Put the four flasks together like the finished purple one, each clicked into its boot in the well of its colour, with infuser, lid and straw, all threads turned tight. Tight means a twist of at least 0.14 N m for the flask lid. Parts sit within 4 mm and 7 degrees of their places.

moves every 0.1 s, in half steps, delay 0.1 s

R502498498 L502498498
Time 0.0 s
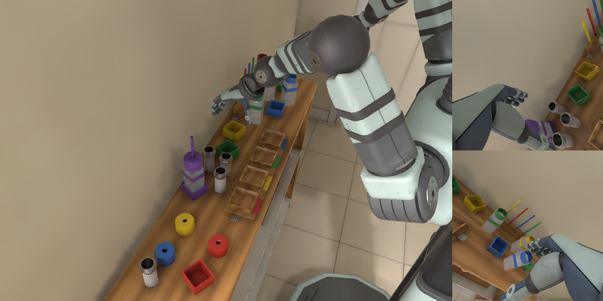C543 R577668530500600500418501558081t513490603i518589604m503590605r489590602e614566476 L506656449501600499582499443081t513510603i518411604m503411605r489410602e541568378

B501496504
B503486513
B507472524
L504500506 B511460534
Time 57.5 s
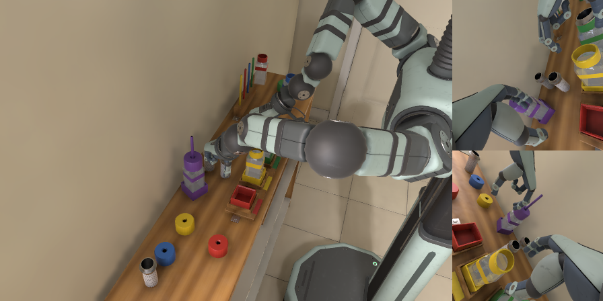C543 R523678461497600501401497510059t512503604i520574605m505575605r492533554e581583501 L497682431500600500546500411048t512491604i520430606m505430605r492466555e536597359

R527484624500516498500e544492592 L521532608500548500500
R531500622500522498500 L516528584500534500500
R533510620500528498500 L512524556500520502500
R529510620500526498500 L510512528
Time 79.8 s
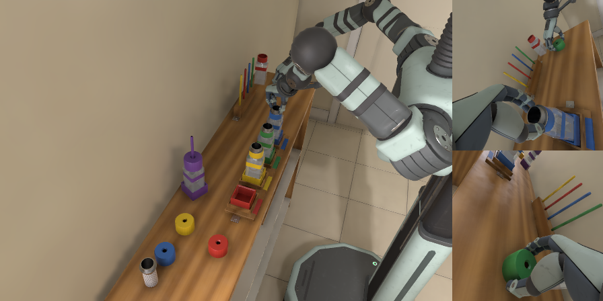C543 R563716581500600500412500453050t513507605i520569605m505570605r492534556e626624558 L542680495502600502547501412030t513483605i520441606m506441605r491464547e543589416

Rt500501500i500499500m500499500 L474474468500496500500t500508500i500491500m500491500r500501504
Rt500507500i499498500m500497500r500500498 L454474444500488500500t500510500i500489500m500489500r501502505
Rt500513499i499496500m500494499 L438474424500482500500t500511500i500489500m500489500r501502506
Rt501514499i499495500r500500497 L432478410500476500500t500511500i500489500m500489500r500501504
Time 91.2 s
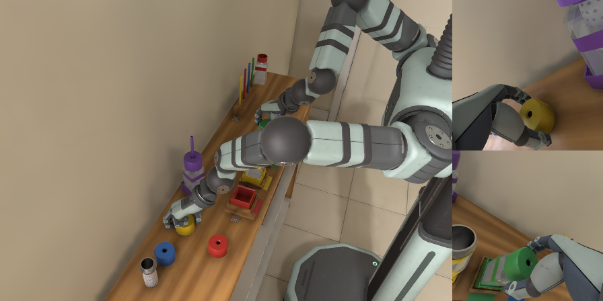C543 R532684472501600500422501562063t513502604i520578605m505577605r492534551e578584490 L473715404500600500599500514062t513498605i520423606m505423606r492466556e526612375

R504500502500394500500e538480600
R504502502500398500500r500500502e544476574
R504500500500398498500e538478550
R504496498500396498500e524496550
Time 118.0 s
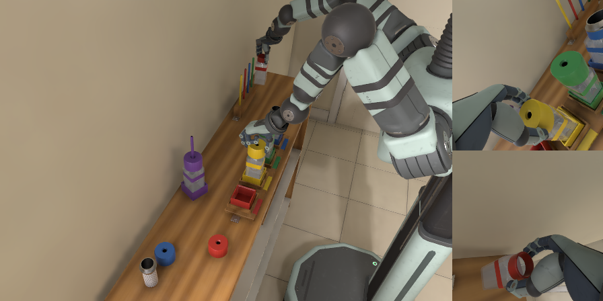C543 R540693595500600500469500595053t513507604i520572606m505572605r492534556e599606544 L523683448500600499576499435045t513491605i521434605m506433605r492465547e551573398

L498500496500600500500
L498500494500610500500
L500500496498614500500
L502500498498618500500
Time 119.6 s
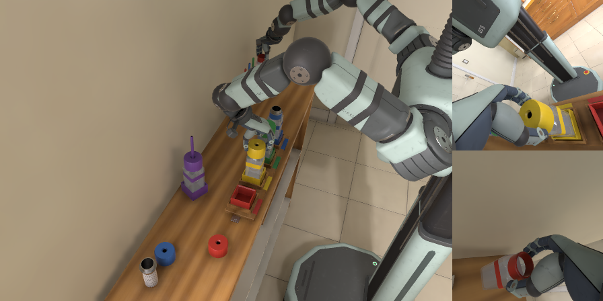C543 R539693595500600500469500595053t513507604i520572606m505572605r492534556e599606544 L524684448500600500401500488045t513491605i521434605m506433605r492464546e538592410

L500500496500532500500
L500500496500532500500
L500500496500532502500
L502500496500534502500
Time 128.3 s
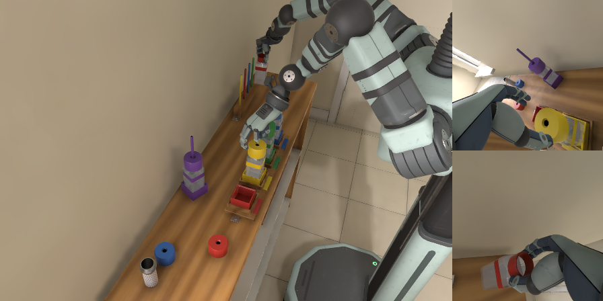C543 R540693596500600500469500595035t513515604i520563605m505562605r492534554e599606544 L519674444501600500583500556067t513501604i520421605m505421605r492466553e556575416

Rt502527493i498485497m500486496r500500498 L428516414500534500500
R500494496r500500498 L428528410500534500500t500499500r500500501
R502486496t502527492r500500498 L430536414500534502500
R504474494 L432540416500534502500
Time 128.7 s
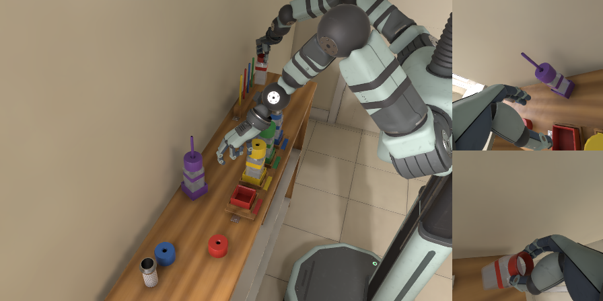C543 R539692595500600500469500595035t513515604i520562605m505561605r492534551e599605544 L503678426501600500594499534067t513501604i520422605m505421605r492466555e547576399

R506456480500498500500i498486497r500500498 L434544416500532500500e452538400
R508444456500494500500 L434546416500534500500
R508438422502488500500 L434548414500536502500
R506440398502482500500r500501498 L434546416500536502500
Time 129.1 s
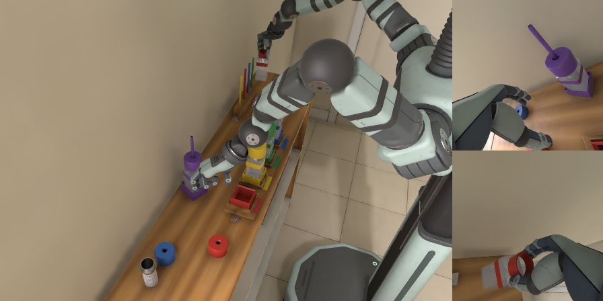C543 R540683589500600500466500594035t513515604i520563606m506562605r492534549e605596543 L488688409501600500600499509067t513501604i520422605m505421605r492466555e539585377

R499446386500478500500 L430546416500536502500
R493452382500478500500 L428546418500538502500
R487458384500476498500 L428542424500540500500
R483460384500474498500r500501499 L432540428498538500500
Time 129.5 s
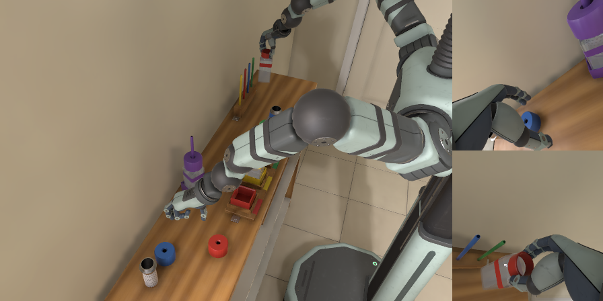C543 R539672564500600500451499587035t513515604i520563606m506562605r492535548e608585537 L472698391501600501598499482067t513501604i520422605m505421605r492466555e535597362

R481462384500472500500e492470468 L446532444498532502500
R479462386500472500500 L466522464500522502500
R477462386498472500500 L484510482500512502500
R473464384498472500500
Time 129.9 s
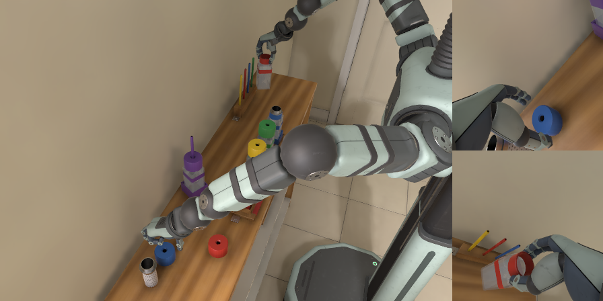C543 R534664539500600501434499575035t513515604i520563606m506562605r492536547e606577529 L461705380501600500593499462067t513501604i520422605m505421605r492466555e533606358

R471466386500470500500
R469468386500468498500
R467466386498468500500
R465466386498468500500e474490454
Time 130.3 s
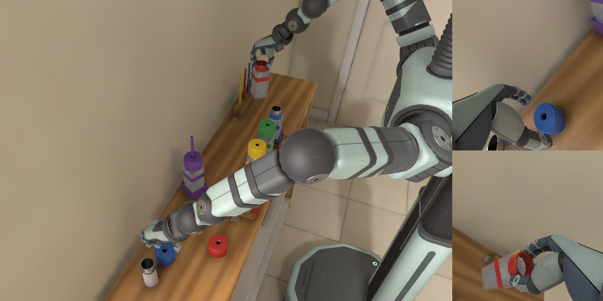C543 R527656514501600500419500558035t513515604i520563606m506562605r492536547e602572517 L461705380500600500592500462067t513501604i520422605m505421605r492466555e533607358

R467466386500468500500e472494454 L504498502
R467468388500468500500
R467470386500466500500
R469472386500466500500
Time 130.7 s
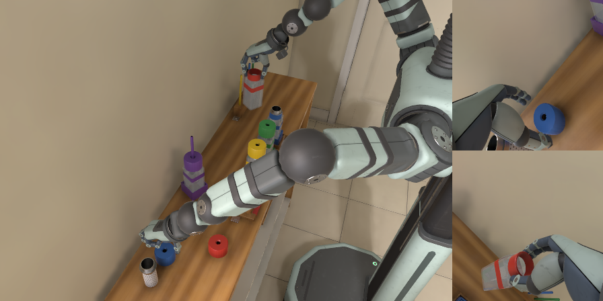C543 R519649489501600500407500537035t513515604i520563606m506562605r492536547e596571506 L461706380500600500592500462067t513501604i520422605m505421605r492466555e532607359

R471474384498466500500
R475476386498468500500
R479482384500468500500
R483490380500466502500
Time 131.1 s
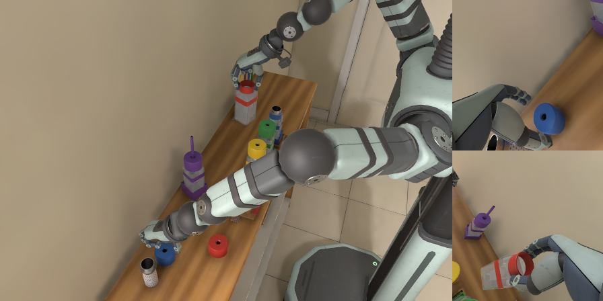C543 R512644463501600500401501512035t513515604i520563606m506562605r492536547e591571493 L461706380500600500592500462067t513501604i520422605m505421605r492466555e533606359

R491506382498468502500
R499522384498470500500
R508550398500474500500e464536450
R514574418500482500500e450554472
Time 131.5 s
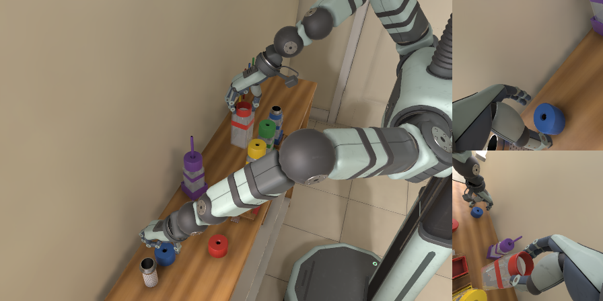C543 R510647437500600500401500489035t513515604i520563606m506562605r492536547e585576481 L461706380500600500592500462067t513501604i520422605m505421605r492466555e533606359

R516596446498488500500t503527492e440568492
R514606468498492502500e446570494
R512596484e456566498
R508574494e466556500
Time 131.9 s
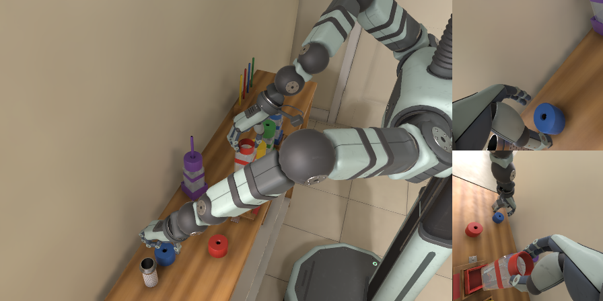C543 R512668426500600500402500480035t513515604i520563606m506562605r492536547e574590479 L461706380500600500592500462067t513501604i520422605m505421605r492466555e532606359

R506540500
R504512502500500500500
hold
hold
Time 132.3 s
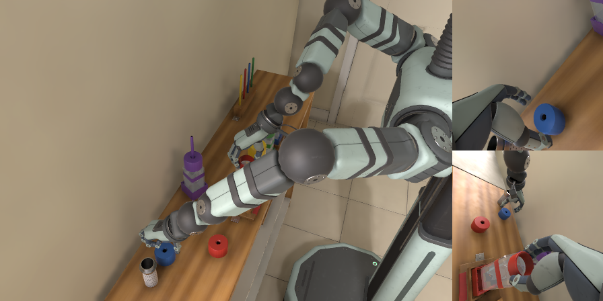C543 R512676426500600500402500480035t513515604i520563606m506562605r492536547e572594479 L461706380500600500592500462067t513501604i520422605m505421605r492466555e533606359

hold
hold
L502498504
R504498506 L502496506
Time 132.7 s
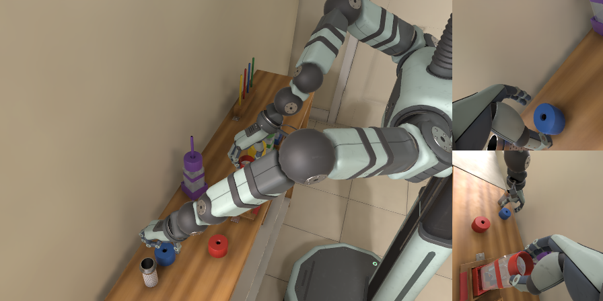C543 R512676426500600500402500480035t513515604i520563606m506562605r492536547e572594479 L461706380500600500592500462067t513501604i520422605m505421605r492466555e532606359

hold
hold
hold
hold
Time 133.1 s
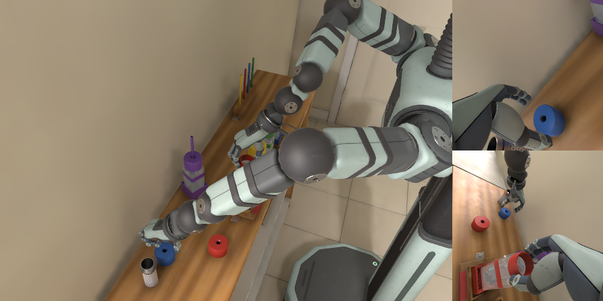C543 R513676426500600500402500480035t513515604i520563606m506562605r492536547e572593480 L461705381500600500592500462067t513501604i520422605m505421605r492466555e532606359

R502506500 L506510502t500498500i500502500m500502500
R500516498 L506522502500498500500t500492501i499503501m500503500
R500518498 L504532502t500498500i500501500m500501500
R502518500 L502536502
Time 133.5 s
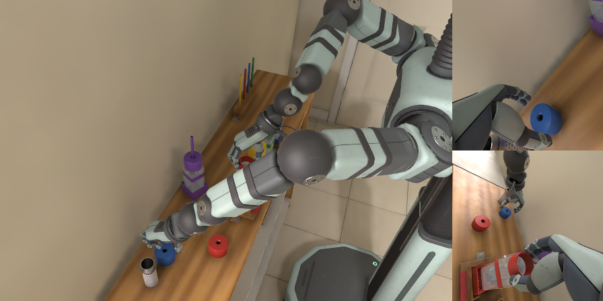C543 R512679426500600500402500480035t513515604i520563606m506562605r492536547e571595479 L461709381500600500593500463061t513497605i520423606m505423605r492466555e531609360

R502524504498500500500 L504530502
R504530504e486532512 L504518502
R504528504498500502500e484536512 L504506502
R502524502e488530508 Lm500501500
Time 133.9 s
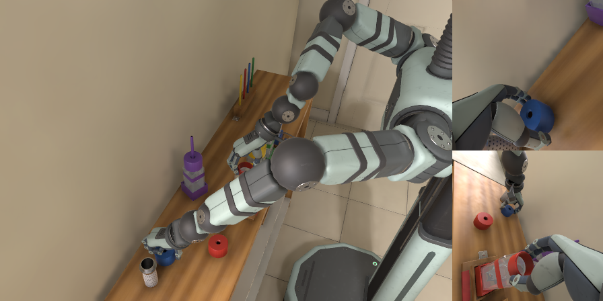C543 R512685426500600499402500480035t513515604i520563606m506562605r492536547e569600481 L462715381501600500593500463063t513498604i520423605m505423605r492466555e530613361

R504520502
R504516500
R504518500 L502498500
R504526500
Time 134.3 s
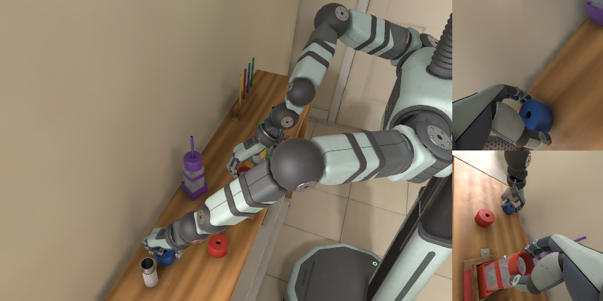C543 R512688426499600499402499481035t513515604i520563606m505561605r492536547e568603481 L462715381500600500593500463062t513498604i520423605m505423605r492466555e530613360

hold
R506524502
hold
L500500500
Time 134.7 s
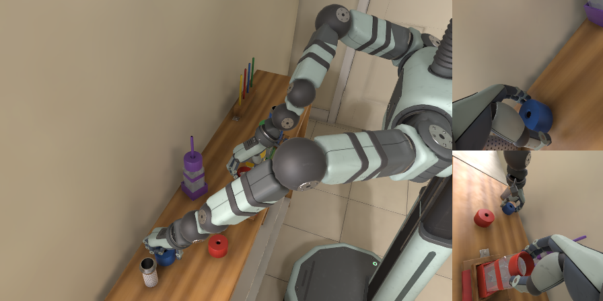C543 R512689427498600499402498481035t513514604i520561605m505560604r492536547e568604481 L462715381500600500593500463062t513498604i520423605m505423605r492466555e530614361

hold
hold
L498500500
hold
hold
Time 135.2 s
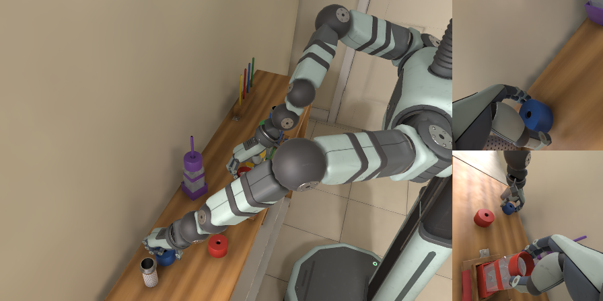C543 R512689427498600499402498481035t513514604i520561605m505560604r492536547e568604481 L462715381500600500593500463062t513498604i520423605m505423605r492466555e530614361

L500500500
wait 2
R504510500500500498500t501515498i499494499m500494499 Lt500496500i500503500m500503500
R504498500500500500500t500501500i500499500m500499500 Lt500495500i500505500m500505500
R502496500t500499500i500501500m500500499 Lt500495500m500505500
R504496500m500501500 Lt500495500i500505500m500505500
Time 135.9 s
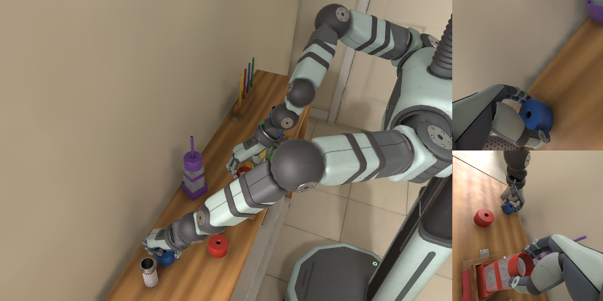C543 R511688426499600499402498481038t513511604i520562605m505561604r492536547e568603481 L461716381501600500593500463054t513494604i520427605m505428605r492466555e530614361

Rt500501500i500501500m500501500 Lt500495500i500505500m500505500
R504492502t500500499i500501500m500501500 Lt500495500i500505500m500505500
R504480502t500496500i500505500m500505500 Lt500499500i499500500m500501500
R504468502t500493500i500509500m500510500r500499504 Lt500494500i499502500m500502500r500500499
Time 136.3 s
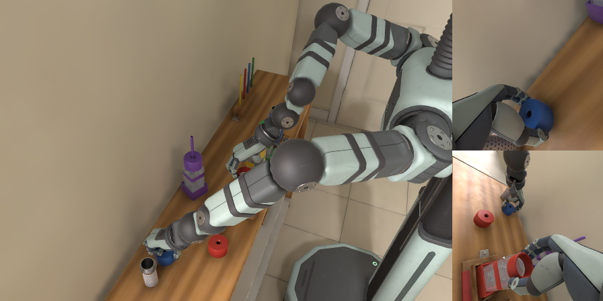C543 R512687426498600499402498481041t513510604i520564605m505563604r492536547e568602481 L461715381500600500593500463049t513492604i520430605m505431606r492466555e530613361

R504476500i500510500m500510501 Lt500489499i499504500m500504499r500500497
Ri500506500r500500505 Lt500486499i500506500m500506499
Rt500499500r500499505
R502500502 Lt501486498i500508499m500507498r500500498
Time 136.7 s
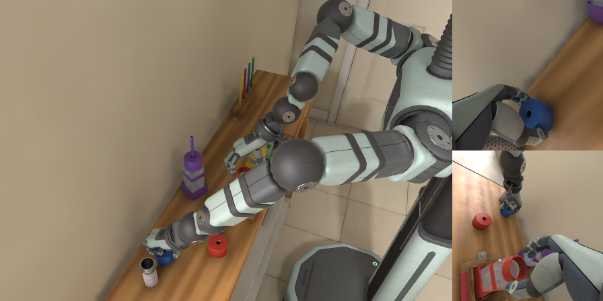C543 R512684426498600499402498481057t512504604i520573606m505573605r492535552e569600481 L461715381500600500593500463047t512490604i520430606m505431605r492466553e530613361

Rr500499503 Lr500500498
Lr500500498
Lt501486499m500507499r500500498
hold
Lr500500498
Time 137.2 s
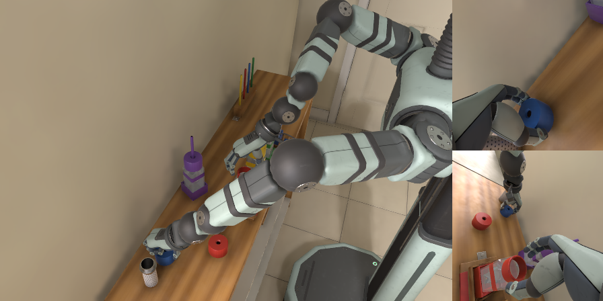C543 R512684426498600499402498481057t512504604i520573606m505573605r492534555e569600481 L461715381500600500593500463047t512491604i520431605m505432605r492466550e530613361

hold
hold
Li499506500r500499499
L504496502
L506496502
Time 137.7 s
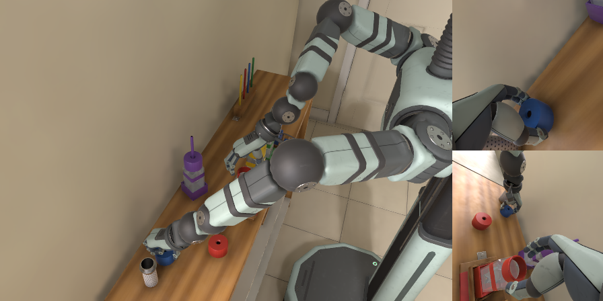C543 R512684426498600499402498481057t512504604i520573606m505573605r492534555e569600481 L461715381500600500593500463047t512491605i520431605m505432605r492465548e530613361

hold
Lt502486498r499499499
hold
hold
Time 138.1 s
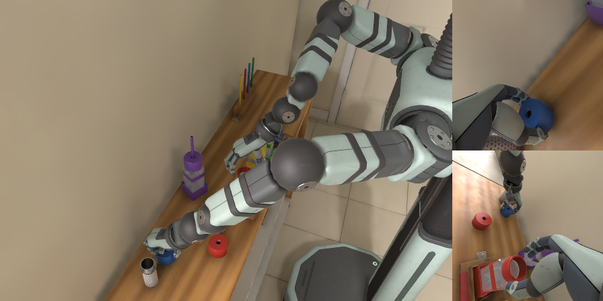C543 R512684426498600499402498481057t512504604i520573606m505573605r492534555e569600481 L462715381500600500593500463047t513490605i520431606m505431605r491464547e530613361

Le500512490
Le506516476
Le508522468
L504498500e508524470
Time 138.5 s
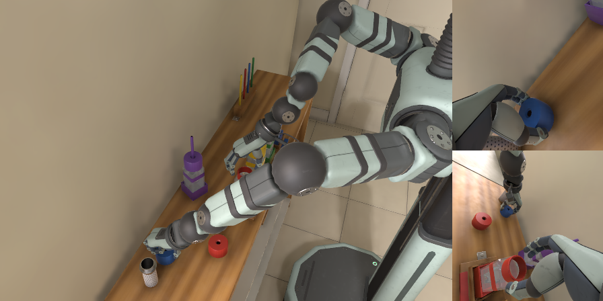C543 R512684426498600499402498481057t512504604i520573606m505573605r492534555e569600481 L462715381500600500593500463047t514490604i520431606m505431605r491464547e531615356

Le508526472
L504500502e510526474
Le508530476
R504494506t500503500i500499500m500498500 L504496500e506528480
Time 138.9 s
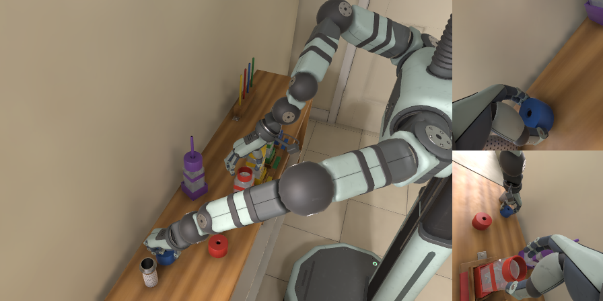C543 R512684426498600499402498481057t512504604i520573606m505573605r492534555e569600482 L462715381500600500593500463047t514490604i520431606m505431605r491464547e534620349

R508478522t500506500i500496500m500495500 L502486500e506510488
R514460546t500509500i500492500m500491500 L504474504t500486498i500507499
R524456580t500511500i500490500m500490500 L514464516
R533464606t500511500i500489500m500489500e528468598 L526460532
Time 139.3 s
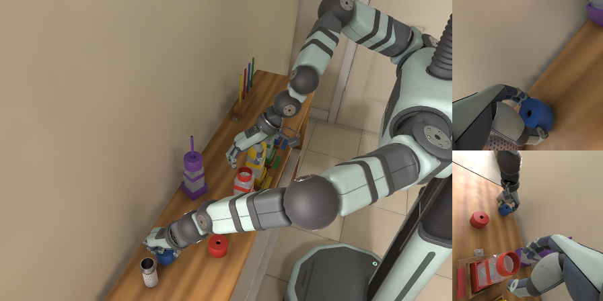C543 R513678433498600499402498481044t512511604i520568606m505566605r492534555e572594491 L462712381500600500593500463047t513490604i520431605m505431605r491464547e536619346

R539476620t500503500i500495500m500495500e535478608 L540448552
R539488620t500503500i500495500m500496500e543486604 L552440570
R539496618500502500500t500503500e548494602 L560438578
R539500620502502500500t500499500i500499500m500499500e556502600 L562438582
